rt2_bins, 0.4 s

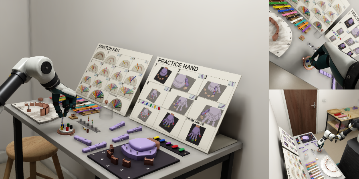R 428 -291 69, 0 0 -100, 100 7 0, 0, tips 15 37 124, 16 54 125, 6 44 70, -10 41 62, -21 40 57. Base. Camera -200 -1371 509, 65 71 -26, 75 -66 5

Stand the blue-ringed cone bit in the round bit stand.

0 128 129 121 128 128 128 255 128 128 128 128 128 128 128 128 128 128 128 128 128 128 128 128 128 128
